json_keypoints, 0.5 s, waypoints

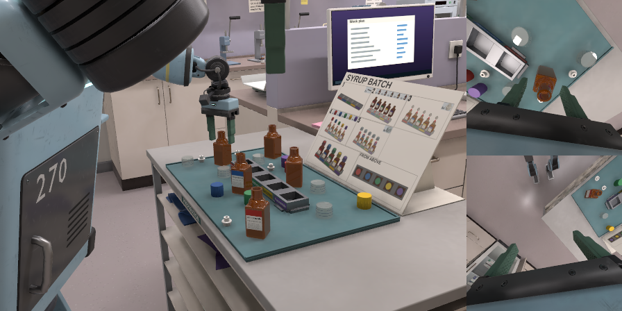R 425 -75 401, 0 0 -100, 0 100 0, 110. L 260 654 93, 1 0 -100, -82 58 -1, 66. Base. Camera 425 -631 457, -10 95 -31, 100 9 -5
{"right": {"points": [425.4, -74.7, 520.5, 425.3, -139.7, 400.5, 425.4, -9.7, 400.6]}, "left": {"points": [259.1, 654.5, 213.1, 224.8, 679.0, 92.8, 295.1, 629.4, 93.4]}, "base": [0.0, 0.0, 0.000]}

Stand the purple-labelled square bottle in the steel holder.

{"right": {"points": [425.5, -74.8, 520.5, 425.4, -139.8, 400.5, 425.5, -9.8, 400.5]}, "left": {"points": [259.3, 654.1, 181.5, 225.1, 678.7, 61.2, 295.4, 629.1, 61.9]}, "base": [0.1, 0.0, 0.000]}
